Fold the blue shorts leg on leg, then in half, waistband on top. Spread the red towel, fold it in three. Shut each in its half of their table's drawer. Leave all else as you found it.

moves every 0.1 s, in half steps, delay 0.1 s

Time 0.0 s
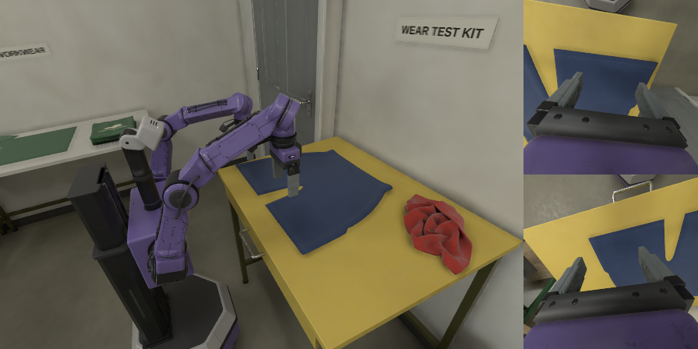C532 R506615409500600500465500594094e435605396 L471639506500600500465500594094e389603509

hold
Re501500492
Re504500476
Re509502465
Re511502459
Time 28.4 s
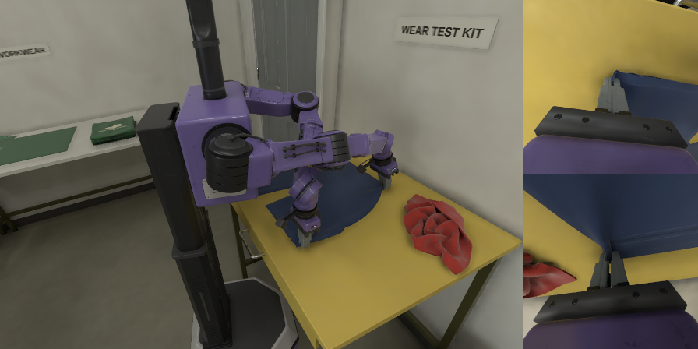C532 R609666469528595512460500592009e536588407 L518667399500600500460500592003e529582476

hold
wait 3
L496496508
R500500500502500499500 L492492519
R501494502502500496500 L487482533
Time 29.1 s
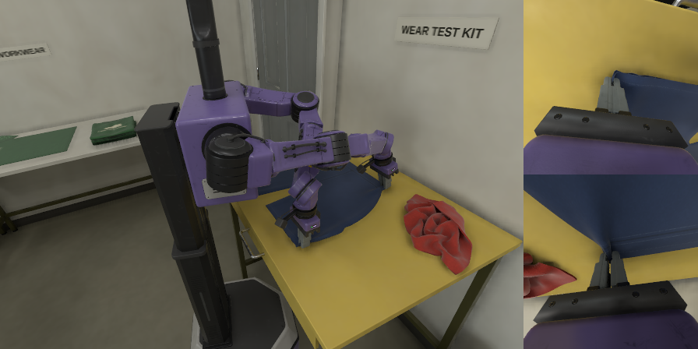C532 R609666469528595512460500592009e536587407 L518667399500600500460500592003e529582477

R501490502 L484476541
R501484502502500496500 L481470548e509476544
R501482502502500496500 L480468549
R500476503502500496500 L482466549500500503500
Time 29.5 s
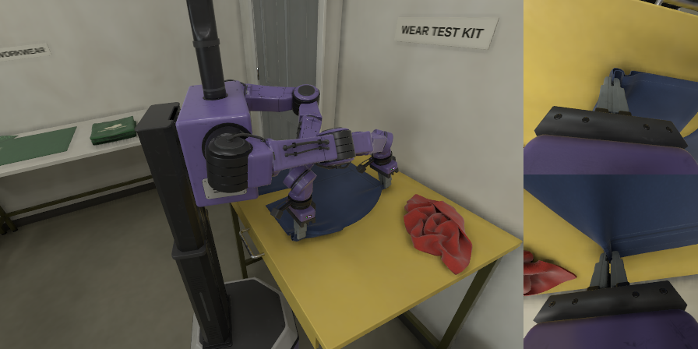C532 R609664469530594513460500592009e538585404 L515663406500600500460500592003e530578482

R498474507504500495500 L481466548498500507500
R496468511 L483464546498500507500e504480558
R497466515502500496500 L483462546497500510500
R495464519502500496500 L484462545
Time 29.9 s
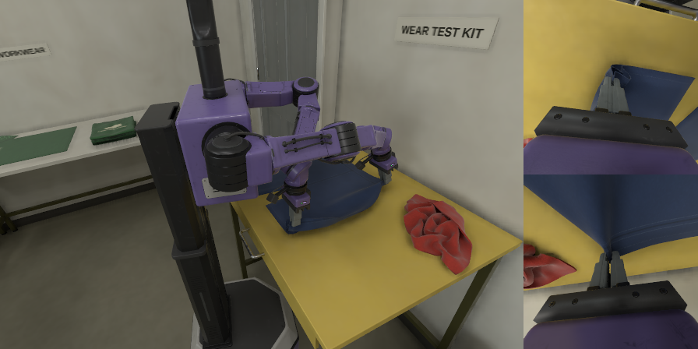C532 R609660470533593515460499592009e540580402 L512657414498600498460501592003e531574491

R492462522502500496500 L486462547498500507500
R492462522502500496500 L484464545498500507500
R490464520502500496500 L486464547498500507500e491484557
R492466522502500496500 L484464548499500508500
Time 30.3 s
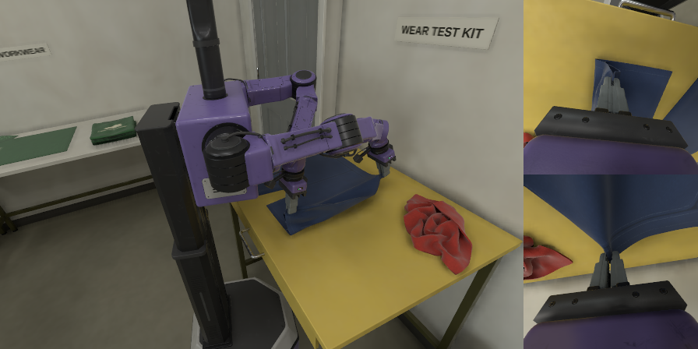C532 R608653474535592516460500592009e540575402 L510650422494600496460501592003e530570501

R492468522502500496500 L485464549499500508500
R491470525502500496500 L484466548497500510500
R490472523502500496500 L484468548496500511500e480492566
R490474526 L482468549494500512500e476496570
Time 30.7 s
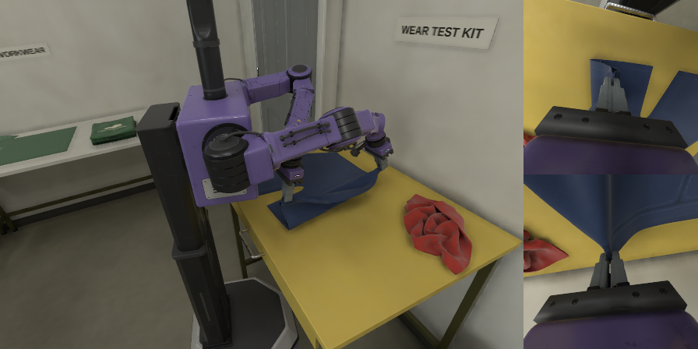C532 R606648478538591517460500592009e540572403 L507644431489599495460500592003e528566511

R490474526500500497500 L484468551495500514500e473498569
R489474529500500497500 L484468551497500512500e470494566
R488476527502500496500 L484470551497500512500
R486476528 L484470551496500511500
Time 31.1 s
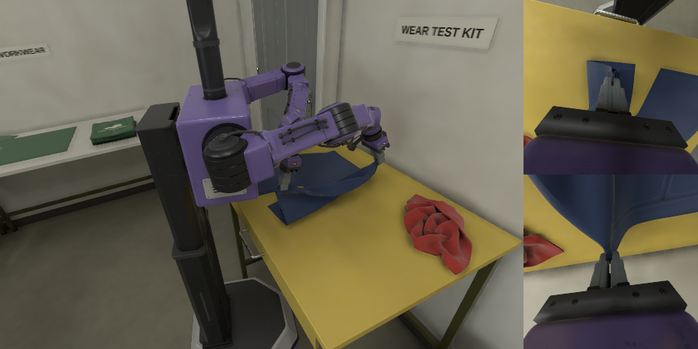C532 R605644482539591517460500592009e538570406 L505639438483598492460500592003e524566524

R486478528502500496500 L486470551496500511500
R488478530 L486470551496500511500e456498564
R488480530 L485472549496500511500e454498561
R491482527502500499500 L488476543497500510500e459502555
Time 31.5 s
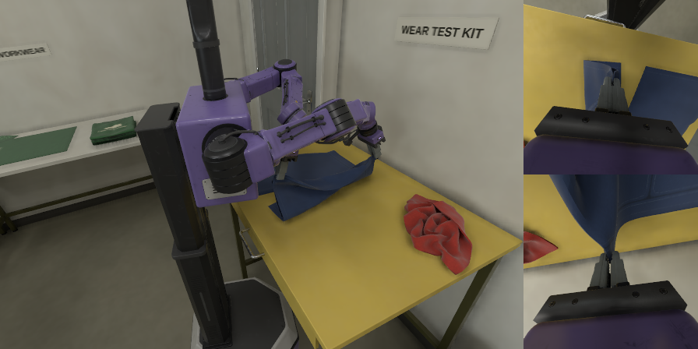C532 R602640487541590518460500592009e537568408 L502634447477597489460501591003e517564535

R493488521 L489482534499502508500
R496492511502500499500 L495488519499502506500
hold
hold
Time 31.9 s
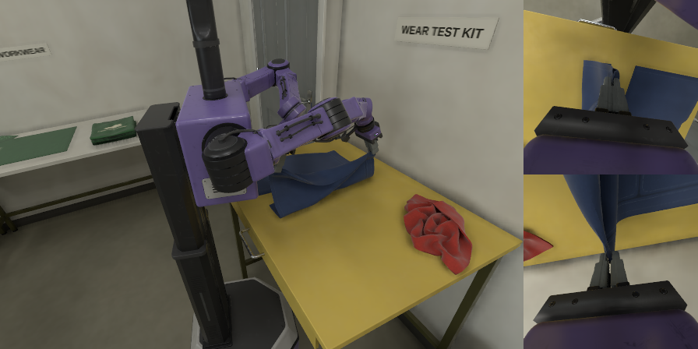C532 R601637491541589518460499592009e535568411 L500630454472595487460500592003e511565543

hold
hold
hold
hold
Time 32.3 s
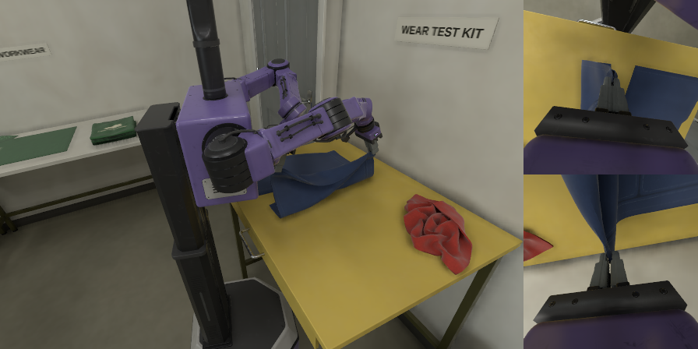C532 R601637491541589519460499592009e535568411 L501630453472595488460500592003e510565543

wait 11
R502498499
R502498496 B500500502
R502498493 L502500499 B500500505
R502500493499502498500 L500500497 B500500508
R503500490 L502500496500502500500 B500500511
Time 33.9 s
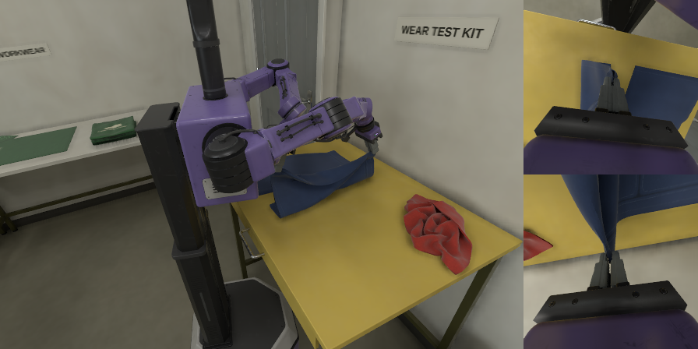C532 R601637491541589519460499592009e535568411 L500630454472595487460500592003e510565543

R505500486500504500500 L501500494500504500500 B500500513
R510500480500504500500 L502500493 B500500515
R512500473500506500500 L504500492500504500500 B500500516
R514500466500506500500 L506500488500506500500 B500500518
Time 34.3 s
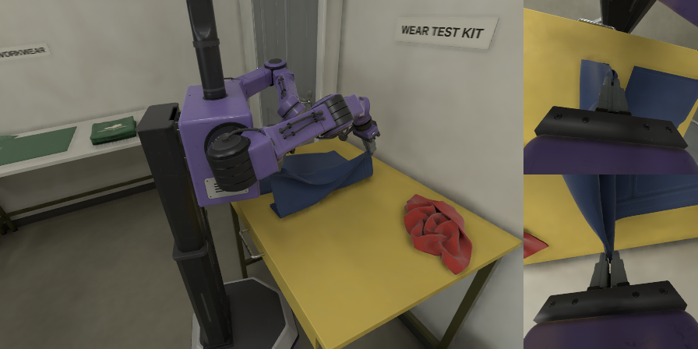C532 R600637494541589519459500591009e537566413 L500630455472595487458500591003e507564544

R516498462500508500500e517486469 L507500487500508500500 B500500520
R516500459500508500500 L506498485500508500500 B500500522
R518500455500508500500 L506498485500508500500 B500500523
R520500451500508500500 L508500484500510500500 B500500523
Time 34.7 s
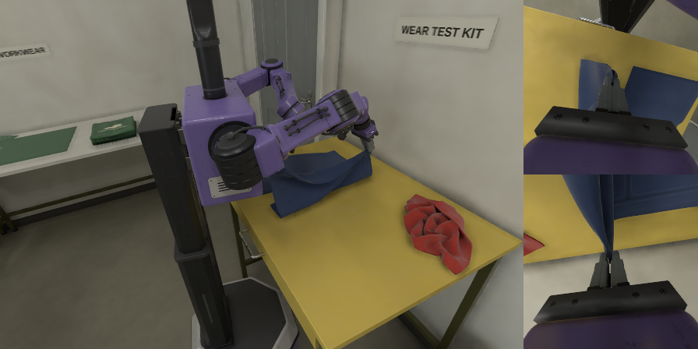C532 R599637496541589520457500590009e540564413 L500630455472595487457500590003e503564545

R522498447500510500500 L509500483500510500500 B500500524
R524500443500510500500 L510500480500510500500 B500500525
R525500440500512500500 L510500480500510500500 B500500525
R525500440500512500500e519480460 L510500480500512500500e521508478 B500500525
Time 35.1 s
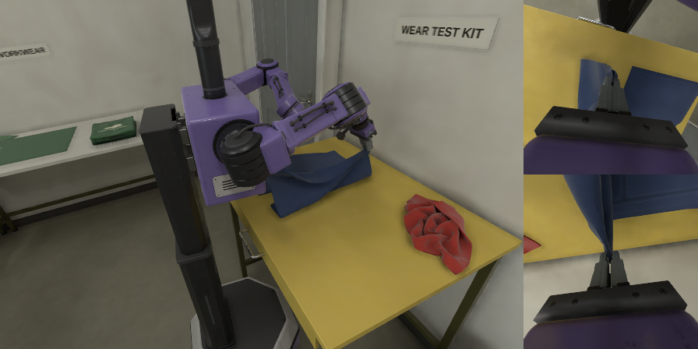C532 R598637498541589521456500590009e544560414 L499630456472595487456500590003e499564545

R526498439500512500500 L510500480500512500500 B500500525
R526498439500512500500 L508500478500512500500 B500500525
R526500439498512501500 L508500478499510498500 B500500524
R526500439498512501500 L510500480499512498500 B500500523
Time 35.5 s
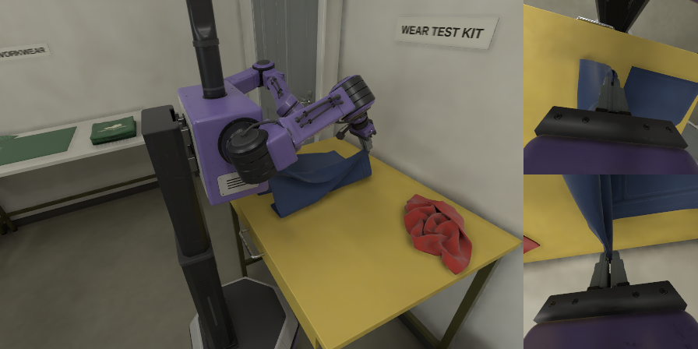C532 R597637498541589521455500590009e549556414 L499630456472595487455499589003e495565544

R525500440500510500500 L510498480499510498500 B500500521
R524498443500510500500e515484461 L510498480500512500500 B500500520
R525500445500510500500 L508500481500510500500 B500500519
R522500450500510500500 L509500483500510500500 B500500517
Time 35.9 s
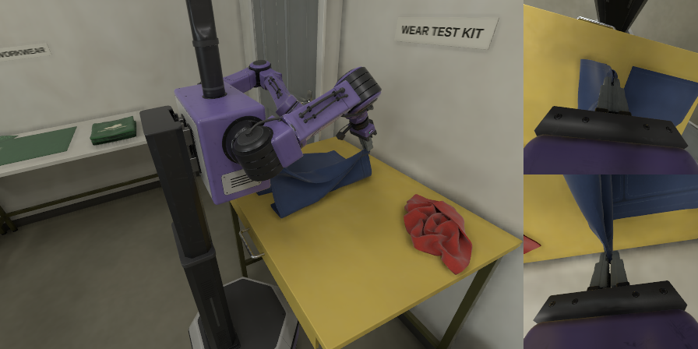C532 R598637498541589521456500590009e552552414 L499630456473595486456500590003e491564543

R522500453500510500500 L508500484500508500500 B500500515
R517500457500508500500 L506500485500508500500 B500500513
R516500459500508500500 L506500488500508500500 B500500511
R514498466500506500500 L506500488e511506489 B500500508
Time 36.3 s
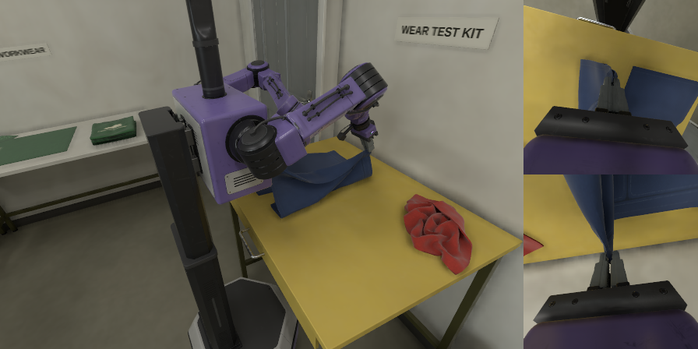C532 R599637496541589520457499590009e555550413 L500630455472595487457500590003e489564541

R514500469498506501500 L504500489500506500500e509508493 B500500506
R512500476498504501500 L504500492
R508500481500504500500 L502500493500504500500
R506500485500504500500e506500488 L504500495
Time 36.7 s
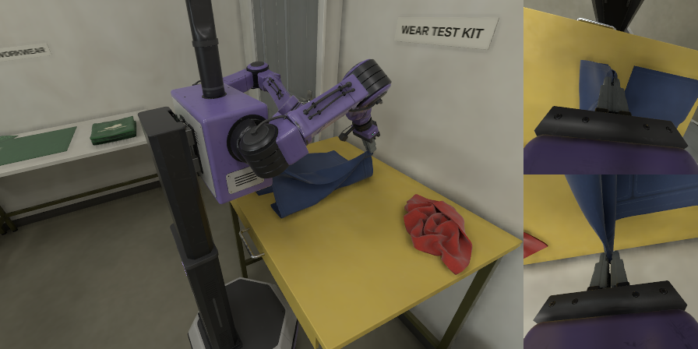C532 R600637493541589519458500591009e556548412 L500630455472595487458500591003e489565540

R504500489
R502500493 L500498497500502500500
hold
R499498498
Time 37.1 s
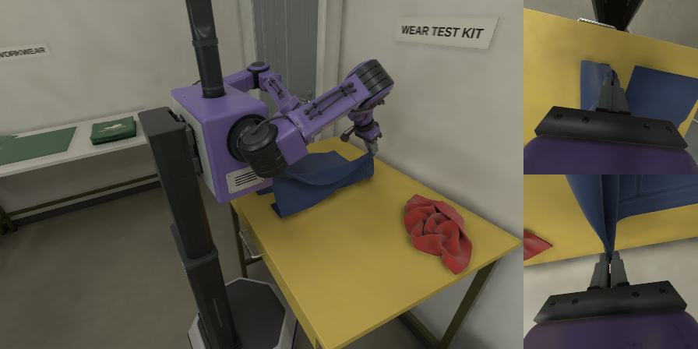C532 R601637491541589519460499592009e557548411 L500630454472595488459500591003e490565539

hold
hold
hold
hold
R498498507 L495496509
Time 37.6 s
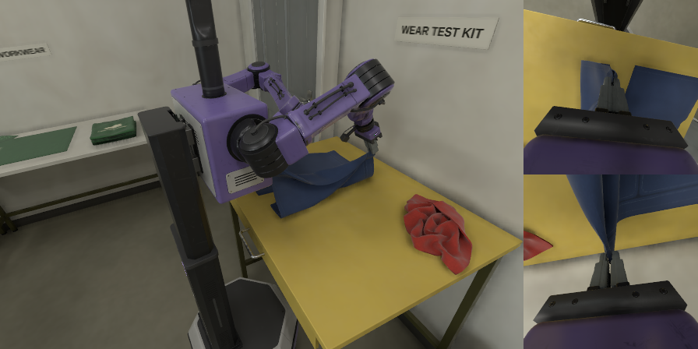C532 R601637491541589519460500592009e557548410 L500630454472595488460500592003e490565539

R494494515 L489494519
R488490527 L480488533
R484486535 L473484544e461494538
R482486542498500501500 L469480552
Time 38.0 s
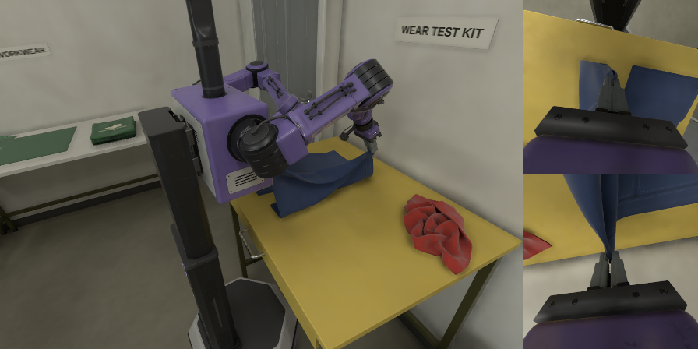C532 R600637493541589519460500592009e556548412 L499629456472595488460500592003e488564542

R482484542 L469480555
R482484542 L469482555
R482484542 L468482553e442494540
R484486541 L469482552
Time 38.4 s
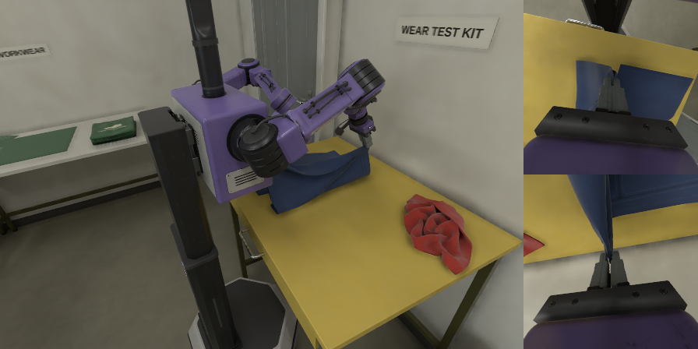C532 R597634500541590518460500592009e554549417 L494626465472595487460500592003e479562550

R484486541 L471480551
R487488535500500500500 L473484544
R489488529 L479488534
L488492520
